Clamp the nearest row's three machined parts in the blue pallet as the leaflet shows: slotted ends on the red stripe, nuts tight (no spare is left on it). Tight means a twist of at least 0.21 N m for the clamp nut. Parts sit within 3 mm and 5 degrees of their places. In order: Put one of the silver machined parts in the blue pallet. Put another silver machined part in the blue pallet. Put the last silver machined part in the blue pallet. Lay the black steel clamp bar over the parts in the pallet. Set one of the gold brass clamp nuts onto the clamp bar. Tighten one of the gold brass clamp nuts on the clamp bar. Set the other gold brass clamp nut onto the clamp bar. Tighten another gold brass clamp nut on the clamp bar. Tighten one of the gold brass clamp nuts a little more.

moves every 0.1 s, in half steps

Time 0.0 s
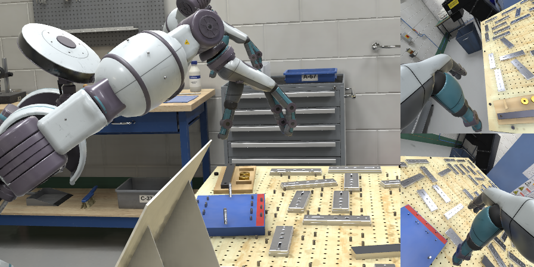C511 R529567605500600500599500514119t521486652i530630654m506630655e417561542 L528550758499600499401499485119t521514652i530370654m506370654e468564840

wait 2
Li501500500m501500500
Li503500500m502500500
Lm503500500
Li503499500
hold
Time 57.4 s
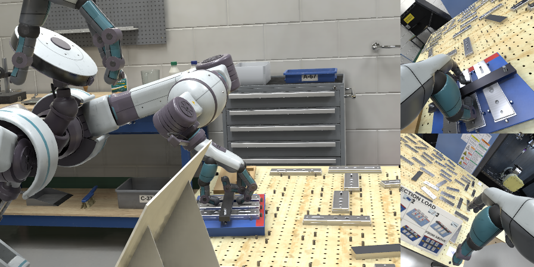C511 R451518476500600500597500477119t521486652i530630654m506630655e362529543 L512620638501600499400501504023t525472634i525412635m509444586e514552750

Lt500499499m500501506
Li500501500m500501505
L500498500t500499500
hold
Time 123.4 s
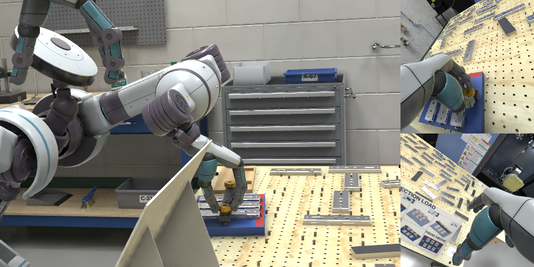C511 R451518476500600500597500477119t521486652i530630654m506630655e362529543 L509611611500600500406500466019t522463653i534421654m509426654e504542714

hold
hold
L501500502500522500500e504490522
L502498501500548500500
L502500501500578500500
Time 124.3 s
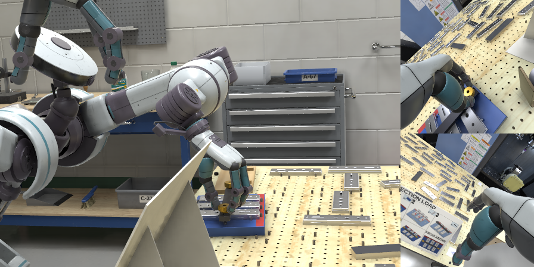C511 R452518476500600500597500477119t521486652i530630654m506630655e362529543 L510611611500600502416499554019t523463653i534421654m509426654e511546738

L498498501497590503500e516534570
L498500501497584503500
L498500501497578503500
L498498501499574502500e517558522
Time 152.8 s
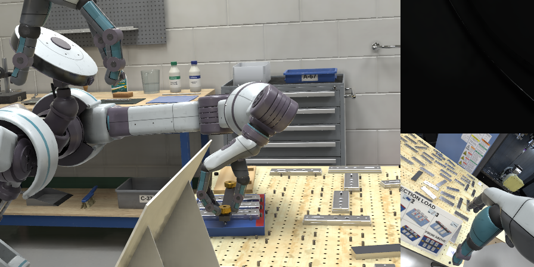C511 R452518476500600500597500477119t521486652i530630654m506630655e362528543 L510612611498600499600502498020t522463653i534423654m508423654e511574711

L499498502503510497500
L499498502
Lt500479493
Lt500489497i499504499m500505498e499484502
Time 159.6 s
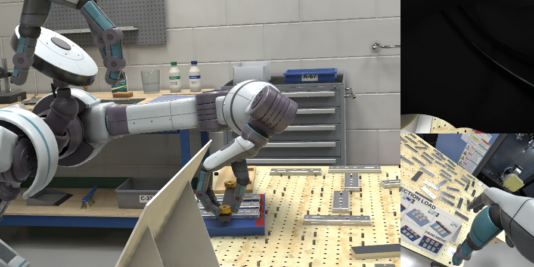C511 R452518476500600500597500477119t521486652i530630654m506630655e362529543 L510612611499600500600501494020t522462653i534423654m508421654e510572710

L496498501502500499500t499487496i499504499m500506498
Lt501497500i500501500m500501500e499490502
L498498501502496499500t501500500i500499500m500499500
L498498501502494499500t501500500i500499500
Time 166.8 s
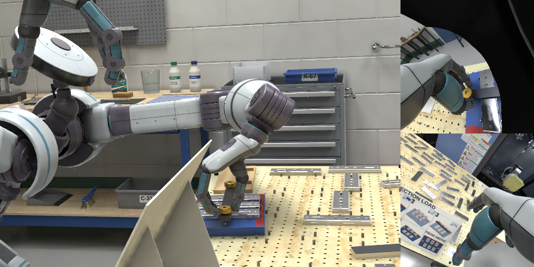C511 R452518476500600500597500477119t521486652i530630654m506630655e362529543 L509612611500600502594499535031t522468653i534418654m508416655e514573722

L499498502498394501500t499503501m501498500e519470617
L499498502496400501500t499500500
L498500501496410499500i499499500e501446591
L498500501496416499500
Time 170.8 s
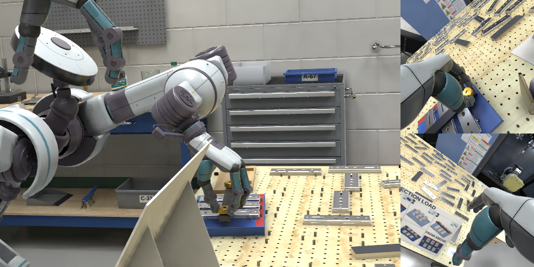C511 R452518476500600500597500477119t521486652i530630654m506630655e362529543 L509612611500600502410499545019t523461653i533422654m508422654e511545734

L498498501496576501500e520538569
L500498500496536501500t500468487
hold
Lt496469487m501514494
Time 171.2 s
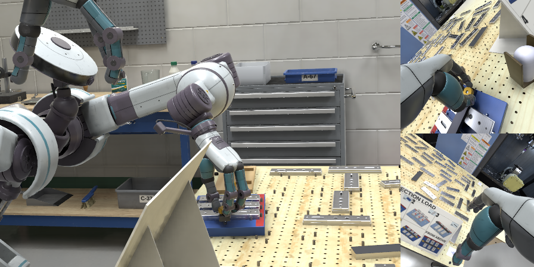C511 R452518476500600500597500477119t521486652i530630654m506630655e362529543 L509612611500600501431499572018t526460653i534422654m507423654e513550744

hold
L498498499500514500500
L498498499500536500500
L498498499501556502500t495469487
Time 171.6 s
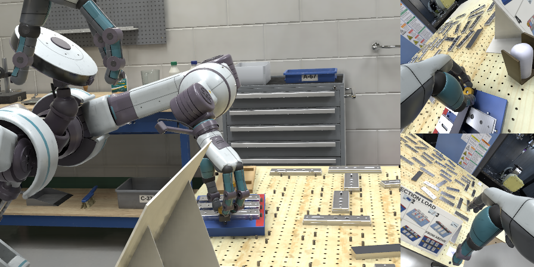C511 R452518476500600500597500477119t521486652i530630654m506630655e362529543 L509612611500600501439499580018t526460653i534422654m508423654e514552746

L498498499501570502500e513548530
L498498499499560502500
L496498499499530502500t493469487
L496498499
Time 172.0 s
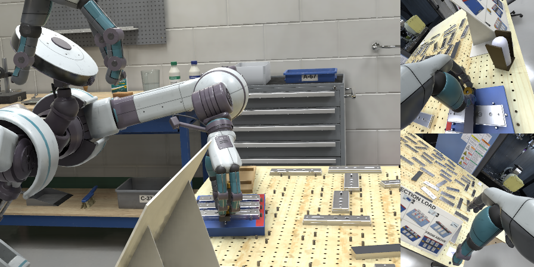C511 R452518476500600500597500477119t521486652i530630654m506630655e362529543 L509612611500600500473499596018t527460653i534422654m508423654e516560750

hold
hold
Lt495484495i498509498m500507497
L495498497500500500500t501500500i500501500m500501500
L493498498500498500500t500501500i500499500m500499500
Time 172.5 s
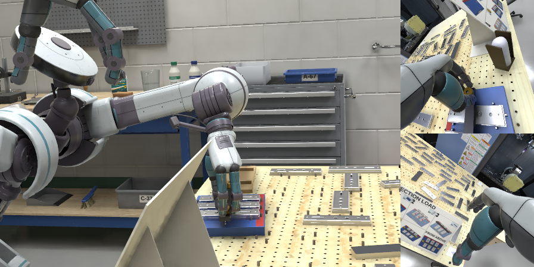C511 R452518476500600500597500477119t521486652i530630654m506630655e362529543 L509612611500600500472500596020t528462653i534421655m508423654e516560750

L494498500500492500500e498488499
L494498500500478500500t499500500i500499500m500499500e494474493
L496500499500462500500t499500500m500499500
L498500499500444500500t499505499i500495499m500496499
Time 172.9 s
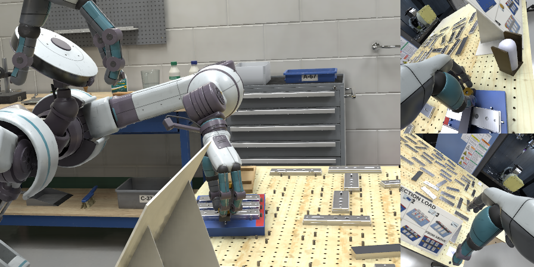C511 R452518476500600500597500477119t521486652i530630654m506630655e362529543 L509612611499600500453500588024t527463653i534419655m508420655e515556749

L498500499502428499500t497507500i500493500m501493499e485452454
L499500498502420499500t496507500i500495500m501493499e479442442
L501500498501422498500t496504501
L502500499501450498500i499500500m500499500
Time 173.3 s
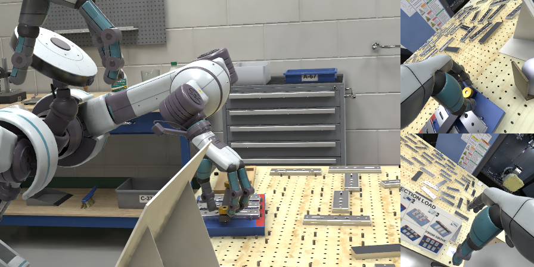C511 R451518476500600500597500477119t521486652i530630654m506630655e362529543 L508612610499600500414499552037t523471653i534414654m509412654e511546739

Lt498500500m500501501
hold
hold
hold
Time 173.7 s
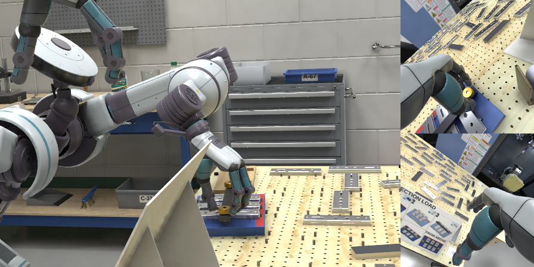C511 R452518476500600500597500477119t521486652i530630654m506630655e362529543 L509612611499600501413499549036t522470653i533414654m509414655e511545736

hold
L498500499
hold
hold
hold
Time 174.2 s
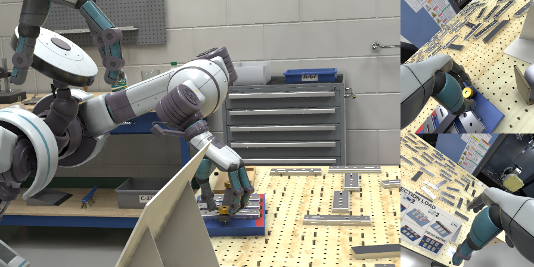C511 R452518476500600500597500477119t521486652i530630654m506630655e362529543 L509612610499600501413499549036t522470653i533414654m509414655e511545736

Lt500497500i500503500m500504500
L500502500t500494500i500506500m500507500
Lt500491500i500509500m500510500
Lt500490500i500510500m500505500
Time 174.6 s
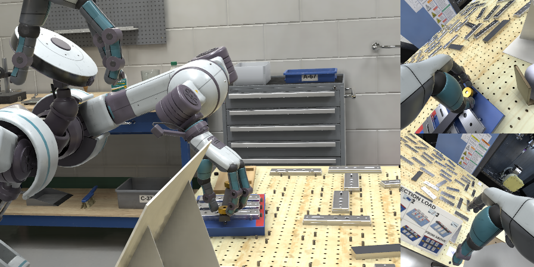C511 R452518476500600500597500477119t521486652i530630654m506630655e362529543 L509612610499600501413499549024t522464653i534420655m509419655e511545736

L498500501498502501500t500495498i500501499m500503498
Lt501485494i499505497m500508495
L498500501500502500500t503473489i498512495m499514493
L498498501500506500500t503471489i498514495m499516493
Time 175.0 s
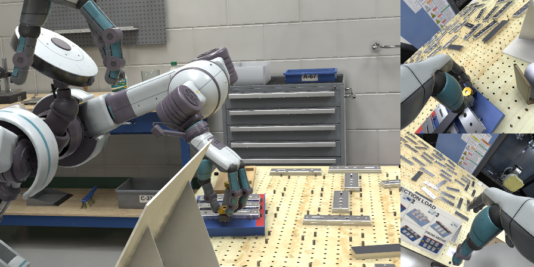C511 R452518476500600500597500477119t521486652i530630654m506630655e362529543 L509612610499600500413499550020t522460652i534421654m509420654e511546737

L500498500500522500500t503471489i498516495m499517493
L500498500500540500500t502474491i498514496m500516494e510518535
L498498501500558500500t501480493i498511497m500512496
L498498501501574502500t499476491i498512496m500513495e515538552
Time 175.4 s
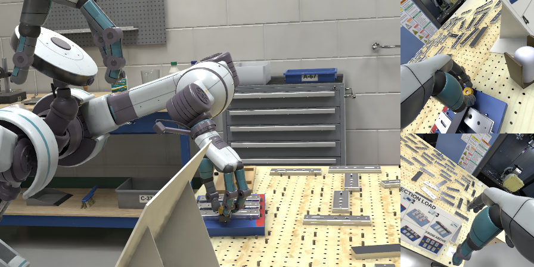C511 R452518476500600500597500477119t521486652i530630654m506630655e362528543 L509612611500600501435499576018t527460652i534421654m508421654e513549743

L498498501499580502500t497473489i498514495m500515494
L498498501498574501500t495472489i498515495
L498498501498548501500t494472489
L498498501499520502500t492473489m500515493
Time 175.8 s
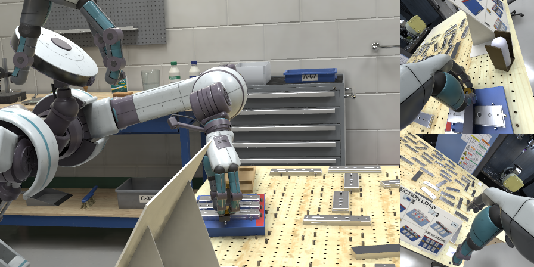C511 R452518476500600500597500477119t521486652i530630654m506630655e362529543 L509612611500600500473500596016t531459652i534423653m507422654e516559750

Lt490473489
hold
Lt496479492i498511496m501512495
Lt496492498i499504499m501505499
L496496499t500501500i500499500m501500500
Lm500499500
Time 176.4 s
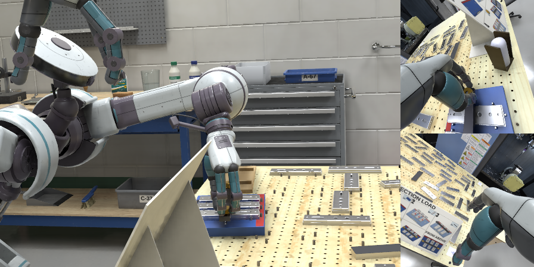C511 R452518476500600500597500477119t521486652i530630654m506630655e362529543 L509612611500600500473500596017t531459652i534422654m507422654e516559750

L496498499t499501500
Li500499500m500500499
Lt500502500i500497500m500499499
Lt497508500i500493500m500494499
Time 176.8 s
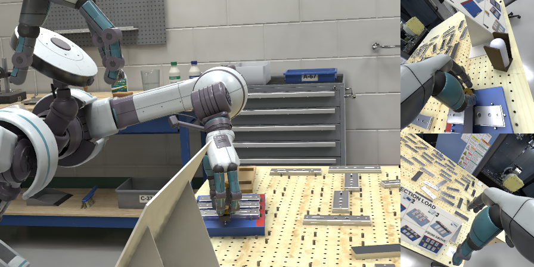C511 R451518476500600500597500477119t521486652i530630654m506630655e362529543 L508611611500600500474500596021t531461652i534420653m507419654e516559750

Lt494511501i500492501m501492500
Lt493509501m502493500
Lt494505501m502497501
hold
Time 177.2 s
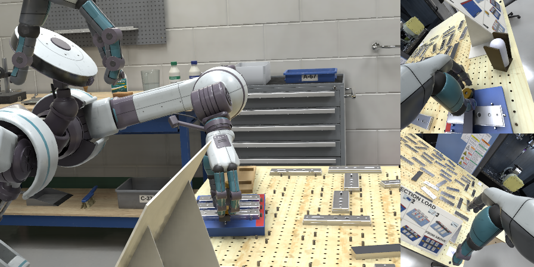C511 R451518476500600500597500477119t521486652i530630654m506630655e362529543 L508611611499600500474500596039t524472653i534413654m508411654e516559750

Lt498501500i500499500
hold
L500498500t499500500
hold
L500494500
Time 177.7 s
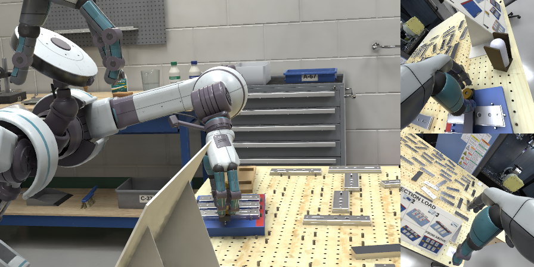C511 R452518476500600500597500477119t521486652i530630654m506630655e362529543 L508611611499600500474500596041t522472653i534412654m509411655e516559750

L502472506500494500500e495478506
L502450514500486500500e491460511
L503458541500462500500e492468529
L507484569500438500500e500504544
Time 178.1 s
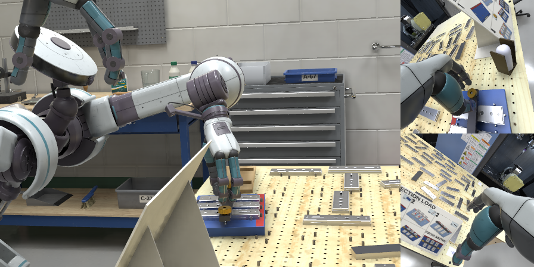C511 R451518476500600500597500477119t521486652i530630654m506630655e362529543 L509604615499600500461499592040t522472653i534412654m509411655e514554753

L512494584500422500500e497496540
L515498594500410500500e489468534
L512500599502404499500e485452527
L512498605504398499500e484448515
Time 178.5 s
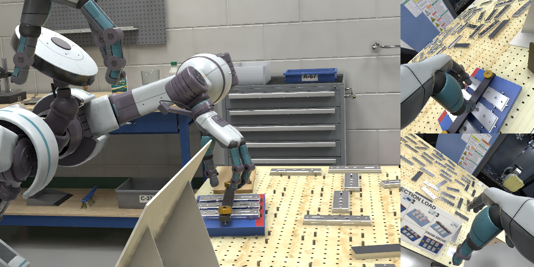C511 R452518476500600500597500477119t521486652i530630654m506630655e362529543 L511603635498600499413499550040t522472653i534412654m509411655e513550763

L513500611504394499500e484454503
L516500612504394499500e487464500
L514504606506400500500e491472496
L510518578506426500500e490470493
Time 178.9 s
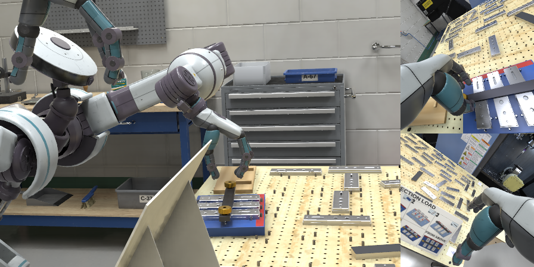C511 R451518476500600500597500477119t521486652i530630654m506630655e362529543 L514603658499600498403498475040t522472653i534412654m509411655e510543765

L507534544506456500500e489468491
L503538518506480498500e496486487
L502534506504494499500e501500489
L501522502e503506495
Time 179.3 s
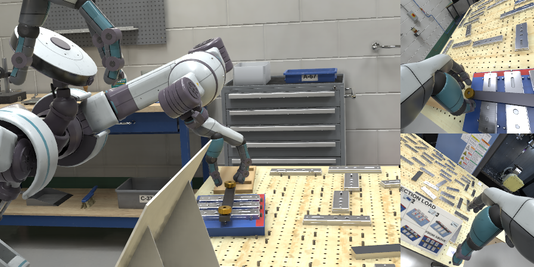C511 R451518476500600500597500477119t521486652i530630654m506630655e362529543 L515611664499600500410499456040t522472653i534412654m509411655e509540764

hold
L500500500
hold
Lt500498500i500501500m500502500
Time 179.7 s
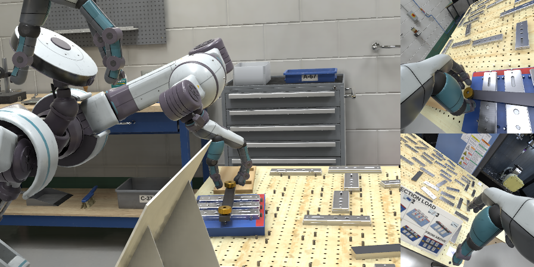C511 R452518476500600500597500477119t521486652i530630654m506630655e362529543 L515611664499600500410499456040t522472653i534412654m509411655e509540764

Lt500495500i500505500m500505500
L499500498t500492500i500508500m500509500
Lt500490500i500510500m500510500
L500500500500502500500t500496500i500504500m500503500
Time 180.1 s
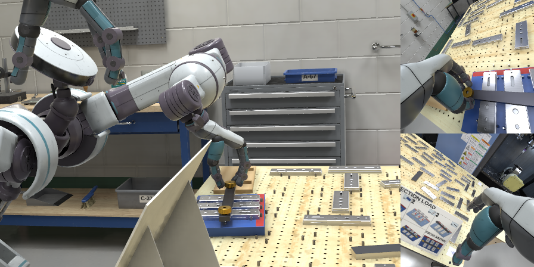C511 R452518476500600500597500477119t521486652i530630654m506630655e362529543 L515611664499600500410500456025t522465653i534419655m509419655e509540763

Lt500493498i499503499m500503498
Lt502481494i498508497m500508496
L500500500500502500500t503469488i498515495m499515493
L500498500500508500500t503469488i498515495
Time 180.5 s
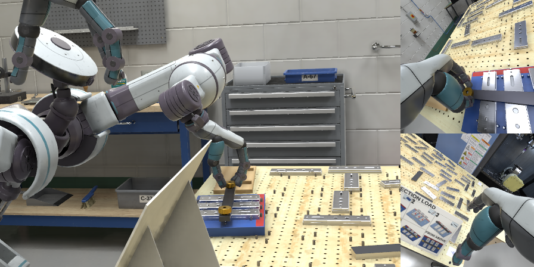C511 R451518476500600500597500477119t521486652i530630654m506630655e362529543 L515612664499600500409500458020t522461652i534421654m509421654e510541764

L500498500500522500500t503468488i498517495m499516494
L500498500500540500500t503469488
L500498500498566501500e493514571
L500500500498586501500
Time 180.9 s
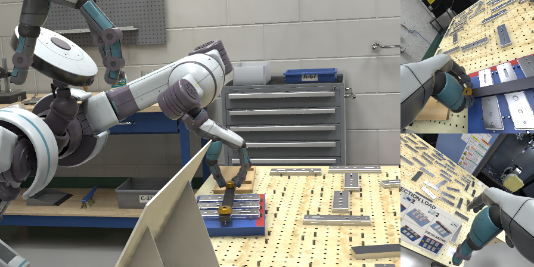C511 R452518476500600500597500477119t521486652i530630654m506630655e362529543 L515612664499600501401499487019t523461652i534422654m508422654e509542772

L498500501498596501500e486536608
L498500501499598502500
L498500501499594502500e482550597
L498500501496588501500e478534581
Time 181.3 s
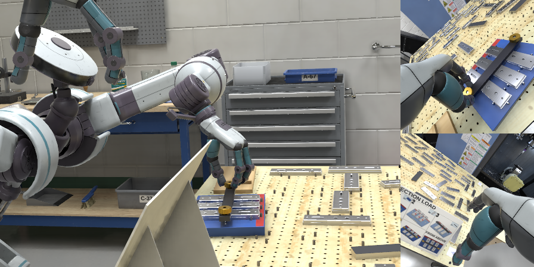C511 R452518476500600500597500477119t521486652i530630654m506630655e362529543 L515612664499600502416499554018t525461652i534421654m508423654e506551793

L498498499496562501500
Lt497469488i497517494m500513494
L497498497498506501500
hold
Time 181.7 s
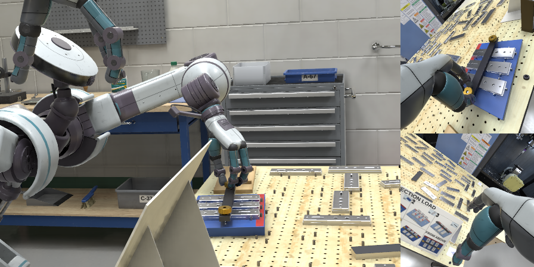C511 R452518476500600500597500477119t521486652i530630654m506630655e362529543 L515612665500600500434500575017t527460652i535421654m507423654e504553800

hold
L497498497501516502500t495470488e498500507
L497498497501538502500
L495498497500558500500
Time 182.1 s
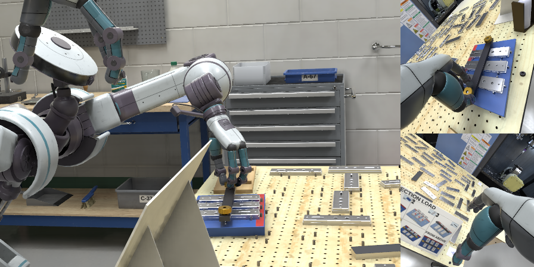C511 R452518476500600500597500477119t521486652i530630654m506630655e362528543 L515612665500600500444499583017t526460652i535422654m507423654e503554802

L495498497500568500500
L495498497499556502500t494470488e504528505
L495498497499530502500
hold
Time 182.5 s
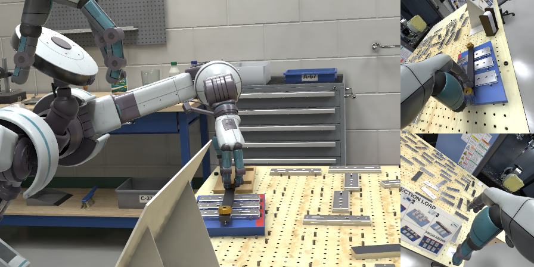C511 R452518476500600500597500477119t521486652i530630654m506630655e362528543 L515612665500600500477500597017t526460652i535422654m507423654e503560804

Lt492470488
hold
L495498497501514502500
L495498497502536501500
